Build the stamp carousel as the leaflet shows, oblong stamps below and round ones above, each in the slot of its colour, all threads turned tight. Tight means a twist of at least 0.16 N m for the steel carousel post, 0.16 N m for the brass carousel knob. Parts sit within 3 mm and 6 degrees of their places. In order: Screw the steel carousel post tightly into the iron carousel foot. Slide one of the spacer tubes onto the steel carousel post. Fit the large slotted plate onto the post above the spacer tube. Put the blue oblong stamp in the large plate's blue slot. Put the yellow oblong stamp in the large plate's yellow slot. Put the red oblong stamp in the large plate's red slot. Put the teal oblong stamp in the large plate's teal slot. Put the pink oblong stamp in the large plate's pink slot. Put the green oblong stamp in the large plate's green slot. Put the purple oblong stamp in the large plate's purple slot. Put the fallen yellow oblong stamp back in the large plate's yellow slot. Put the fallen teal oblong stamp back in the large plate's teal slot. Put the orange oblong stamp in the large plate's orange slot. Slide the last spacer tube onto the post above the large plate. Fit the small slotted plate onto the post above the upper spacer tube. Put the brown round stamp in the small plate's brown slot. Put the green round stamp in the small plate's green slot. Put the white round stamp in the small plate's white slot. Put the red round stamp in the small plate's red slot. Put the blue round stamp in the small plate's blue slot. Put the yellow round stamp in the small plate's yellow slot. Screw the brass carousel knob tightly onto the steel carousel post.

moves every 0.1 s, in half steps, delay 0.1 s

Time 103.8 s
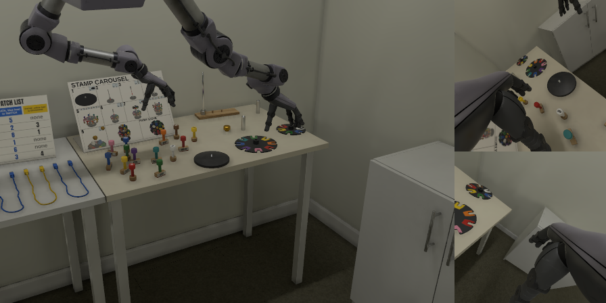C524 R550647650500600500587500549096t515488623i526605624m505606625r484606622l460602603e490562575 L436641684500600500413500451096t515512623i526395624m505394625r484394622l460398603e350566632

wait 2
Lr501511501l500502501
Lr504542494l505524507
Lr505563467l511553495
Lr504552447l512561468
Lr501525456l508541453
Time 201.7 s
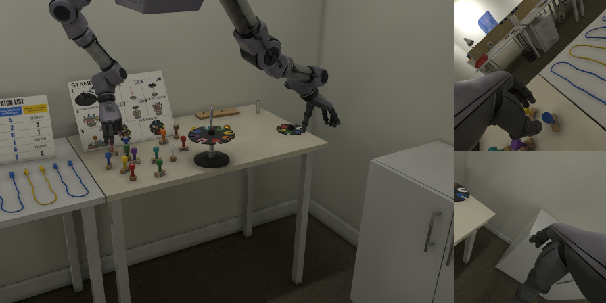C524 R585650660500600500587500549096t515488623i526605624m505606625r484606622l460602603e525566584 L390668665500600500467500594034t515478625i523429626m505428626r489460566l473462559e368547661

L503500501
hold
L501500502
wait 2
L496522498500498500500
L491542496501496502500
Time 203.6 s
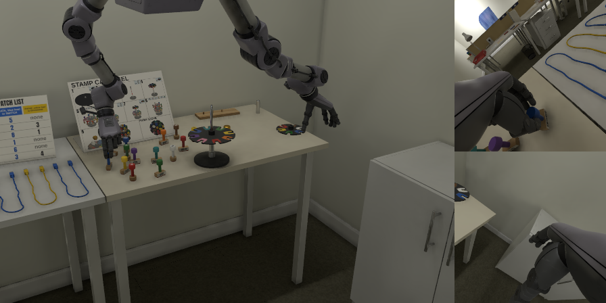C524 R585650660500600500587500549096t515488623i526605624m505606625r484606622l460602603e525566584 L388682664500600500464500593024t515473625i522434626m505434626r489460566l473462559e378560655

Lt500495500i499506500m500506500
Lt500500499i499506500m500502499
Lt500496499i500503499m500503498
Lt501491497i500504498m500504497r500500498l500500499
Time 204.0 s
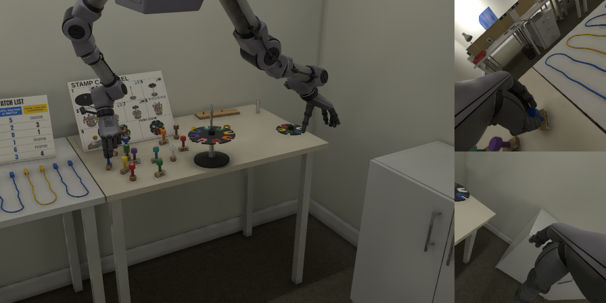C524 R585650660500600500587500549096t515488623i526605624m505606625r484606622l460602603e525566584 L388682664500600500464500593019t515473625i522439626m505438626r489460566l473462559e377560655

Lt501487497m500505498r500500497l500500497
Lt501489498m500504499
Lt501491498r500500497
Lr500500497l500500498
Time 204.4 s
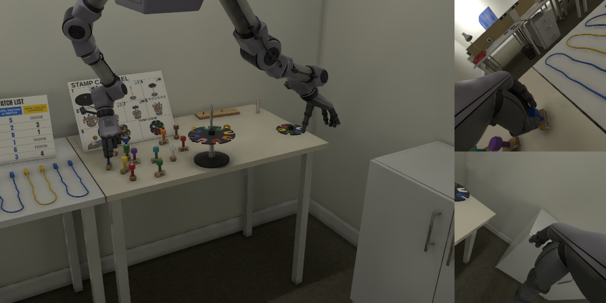C524 R585650660500600500587500549096t515488623i526605624m505606625r484606622l460602603e525566584 L388682664500600500464500593017t515471624i522439625m505438626r489460563l473462557e378560655

Lm500505498l500500498
Lr500500497l500500498
L500496500t501492498l500499498
L498476501t500493498i500503499m500504498r500499498l500499498
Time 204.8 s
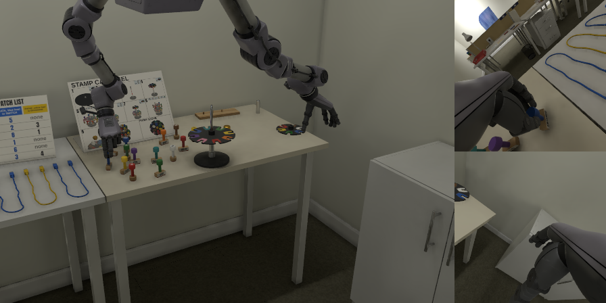C524 R585650660500600500587500549096t515488623i526605624m505606625r484606622l460602603e525566584 L388682664500600500464500593017t515471624i522439625m505438626r489460559l473462554e378560655

L502454503t500494498
L519432511500508500500m500503499r500498500l500499499
L543422520500514500500l500499500
L565426527499518498500
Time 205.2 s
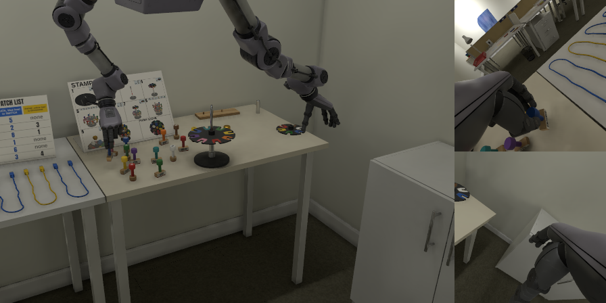C524 R584650660500600500587500549096t515488623i526605624m505606625r484606622l460602603e525566584 L391671666499600500468499595018t515471624i522439625m505438625r488459558l473461552e371552658

L576440534499520498500t501493499m500504499
L588464541500522500500
L597486545500522500500
L599500543499520498500
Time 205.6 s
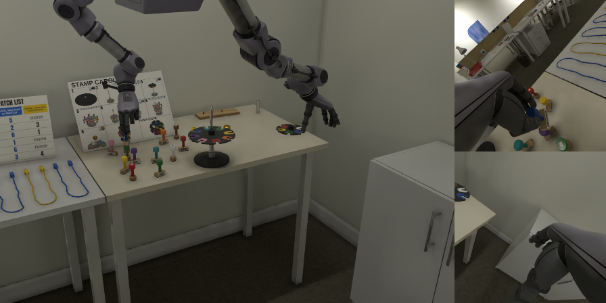C524 R584650660500600500587500549096t515488623i526605624m505606625r484606622l460602603e525566584 L408660673500600501483499599018t515471624i522439625m505438626r488458559l472461553e370546667

L598506546500520500500
L598508546500520500500
L599506543500520500500
L597506545500520500500
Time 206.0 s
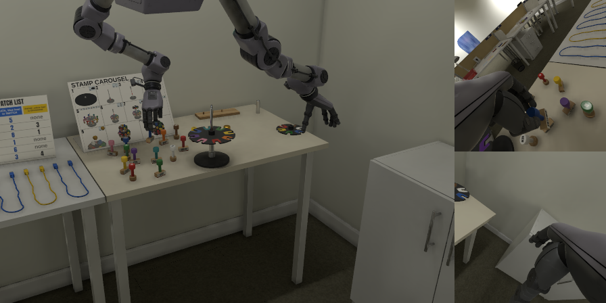C524 R585650660500600500587500549096t515488623i526605624m505606625r484606622l460602603e525566584 L429661683500600500498500600018t515471625i522439625m505438626r488458559l472461553e383561667

L601506547500520500500
L601506547500520500500
L595506544501520502500
L580504536501516502500
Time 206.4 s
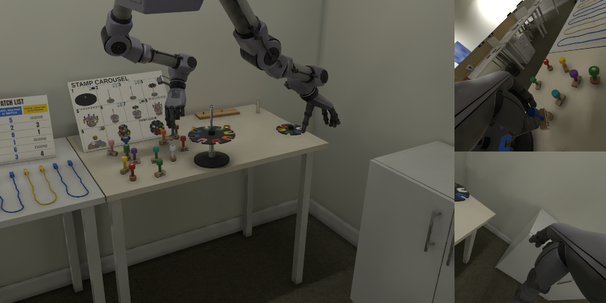C524 R585650660500600500587500549096t515488623i526605624m505606625r484606622l460602603e525566584 L450662693500600499513501599018t515471625i522439625m505438626r488458559l472461553e405575666

L562504527502512499500
L530502514502508499500
L509500504
L500500500501500502500
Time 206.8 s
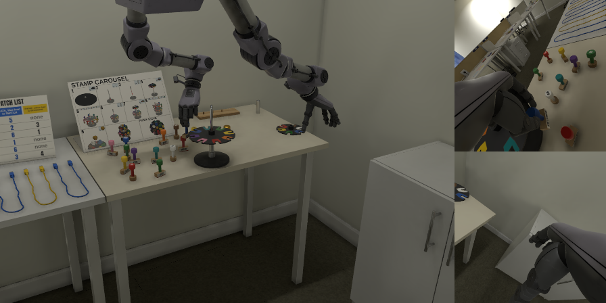C524 R585650660500600500587500549096t515488623i526605624m505606625r484606622l460602603e525566584 L461663698500600500521500598018t515471625i522439625m505438626r488458559l472461553e423580668

hold
L502502499
L513502491498498497500
L525504484498496494500
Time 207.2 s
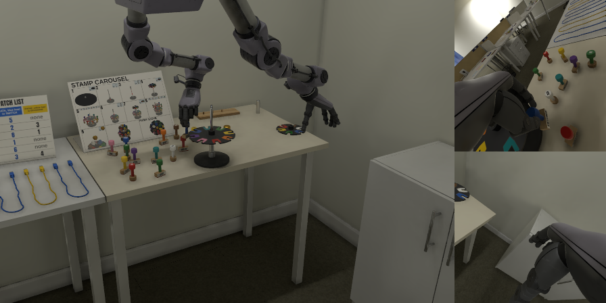C524 R585650660500600500587500549096t515488623i526605624m505606625r484606622l460602603e525566584 L462663697500600500520500598018t515471625i522439625m505438626r488458559l472461553e423580667

L531504482498498494500
L528502484
L527502487
L523504488
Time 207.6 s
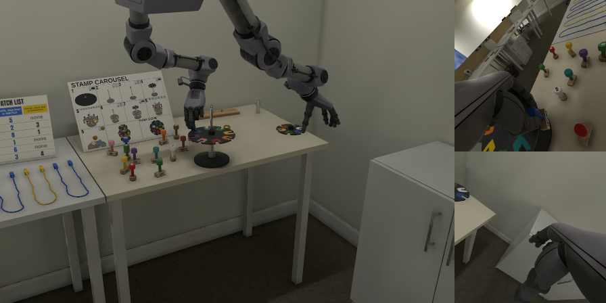C524 R585650660500600500587500549096t515488623i526605624m505606625r484606622l460602603e525566584 L468663694503600499519501598018t515471625i522439625m505438626r488458559l472461553e426581665

L513508491
L507512496t500495499i500502500m500503499
Lt500498500i500501500m500501500
Lt500501500i500499500m500499500
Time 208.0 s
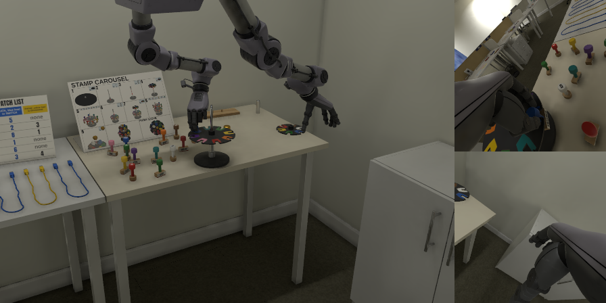C524 R585650660500600500587500549096t515488623i526605624m505606625r484606622l460602603e525566584 L471665692503600499519501598018t515471625i522438626m505438626r488458559l472461553e429582664

L498500501
Lt500501500i500499500m500499500
Lt500501500i500499500m500499500
Lt500503500i500497500m500497500
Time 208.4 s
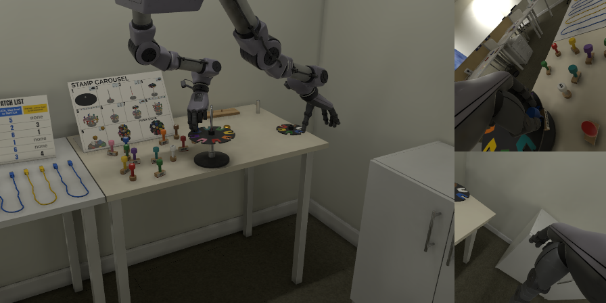C524 R585650660500600500587500549096t515488623i526605624m505606625r484606622l460602603e525566584 L471665692503600499519501598021t515473625i522437626m505436626r488458559l472461553e430582664

Lt500506500i501492500m500493500r500501502l500501502
Li501492500m500493500r500501505l500501504
Lt500503500r500501505l500501504
Lm500498500r500501505l500501504
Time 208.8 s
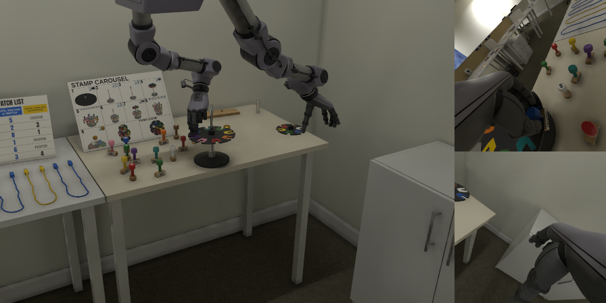C524 R585650660500600500587500549096t515488623i526605624m505606625r484606622l460602603e525566584 L470665692503600499519501598033t515478625i523430626m505429626r489459562l473462555e430582664

Lm500500499l500501503
Lm500500499
Lr500500501
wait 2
L500476500
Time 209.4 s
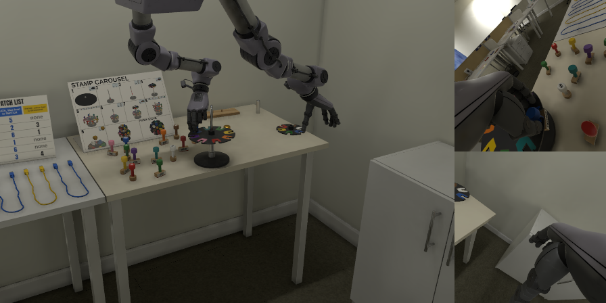C524 R585650660500600500587500549096t515488623i526605624m505606625r484606622l460602603e525566584 L470665692503600499519501598035t515478625i523429626m505429625r489460566l473463559e430582664

L496456498
L471458485501494502500
L443476467499490503500
L420498454498488501500
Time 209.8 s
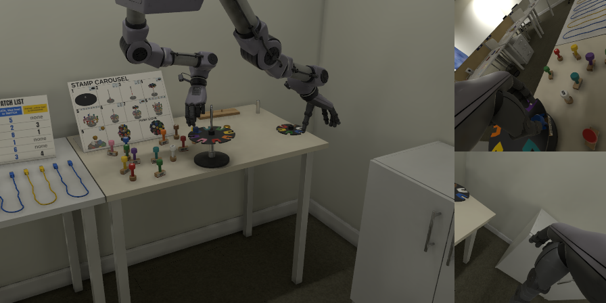C524 R585650660500600500587500549096t515488623i526605624m505606625r484606622l460602603e525566584 L467658690503600500516500599035t515478625i523429626m505429625r489460566l473463559e422581664

L413512449498486501500
L406518446498484501500
L406518446500484500500
L407518448500486500500
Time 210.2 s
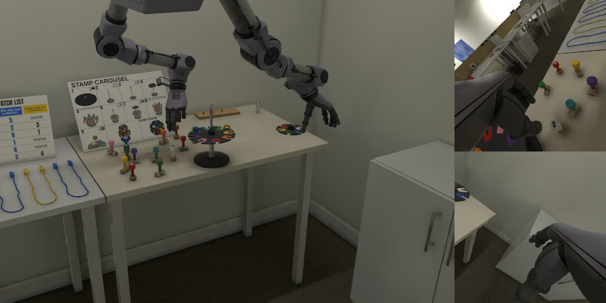C524 R585650660500600500587500549096t515488623i526605624m505606625r484606622l460602603e525566584 L450660681502600499507501600035t515478625i523429626m505429625r489460566l473463559e401575660

L405518444500484500500
L406518446500484500500
L409518447499486503500
L410518448499486503500
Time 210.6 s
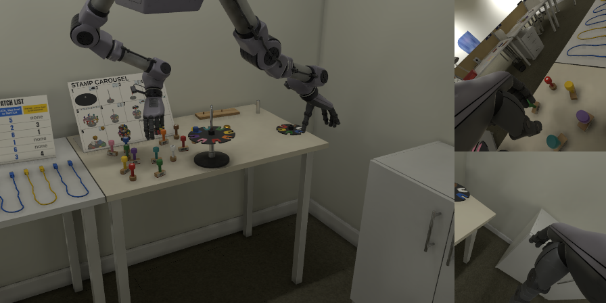C524 R584650660500600500587500549096t515488623i526605624m505606625r484606622l460602603e525566584 L428664668501600500495500600035t515478625i523429626m505429625r489460566l473463559e383565655

L410518448500486500500
L424514459500488500500
L445510469500490500500
L472506482
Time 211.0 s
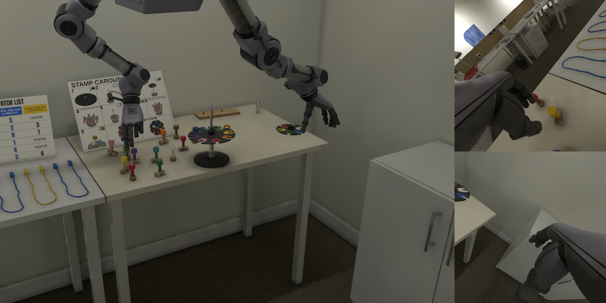C524 R584650660500600500587500549096t515488623i526605624m505606625r484606622l460602603e525566584 L410668658500600500485500599035t515478625i523429626m505429625r489460566l473463559e373557651

L490502492
hold
hold
L494520499
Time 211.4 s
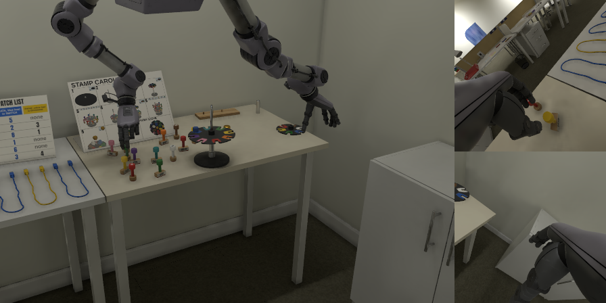C524 R585650660500600500587500549096t515488623i526605624m505606625r484606622l460602603e525566584 L408668656500600500484500599035t515478625i523429626m505429625r489460566l473463559e371555649

L489542498499502503500
L491550496
L492546498500504500500
L493540500
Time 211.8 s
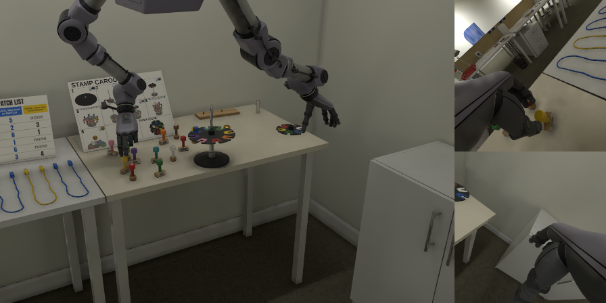C524 R585650660500600500587500549096t515488623i526605624m505606625r484606622l460602603e525566584 L406676656500600500485500599035t515478625i523429626m505429625r489460566l473463559e376561647

L497530499
L500516500
L500506500
hold
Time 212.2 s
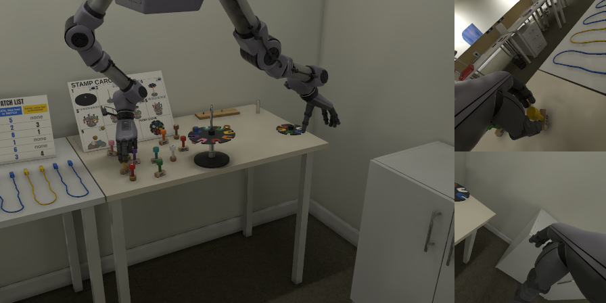C524 R585650660500600500587500549096t515488623i526605624m505606625r484606622l460602603e525566584 L405682656500600500486500599035t515478625i523429626m505429625r489460566l473463559e381566646

Lt500496500i500503500m500502500
Lt500493500i499506500m500505500
hold
Lt500494500i499506500m500505500
Lt500495500i499506500m500505500
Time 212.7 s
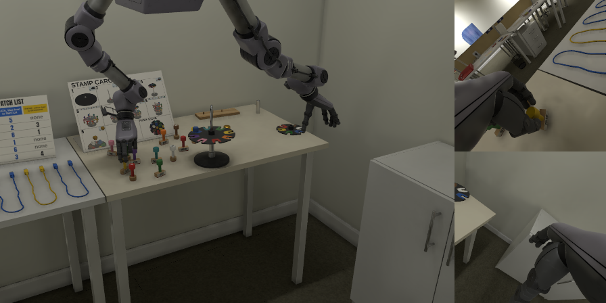C524 R585650660500600500587500549096t515488623i526605624m505606625r484606622l460602603e525566584 L405682656500600500486500599025t515473625i522434626m505433625r489460566l473463559e381566645

Lt500495500i499506500m500505500
Lt500499500m500505500
Lt501494498i500503499m500501499
Lt501489496i500504498m500502498r500500498l500500498
